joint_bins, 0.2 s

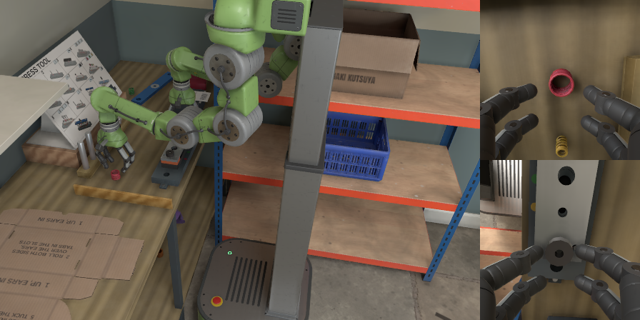R joints -5 -52 71 87 50 -135 47, 339 -176 90, 0 0 -100, 99 13 0, 32, tips 19 -24 146, 18 24 146, -18 23 146, -18 -23 146. L joints -18 -5 58 43 140 119 -28, 507 62 47, -1 0 -100, 100 -10 -1, 47, tips 18 32 147, 18 -32 147, -18 -32 147, -18 32 146. Torso joints 757. Base. Camera -97 1131 985, 13 -78 -62, -98 -19 3

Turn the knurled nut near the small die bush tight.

126 141 117 131 134 120 51 65 128 128 128 128 128 129 128 128 128 128 128 128 128 128 128 128 128 128 128 96 128 128 128 128 128 128 128 128 128 128 128 128 128 128 128 128
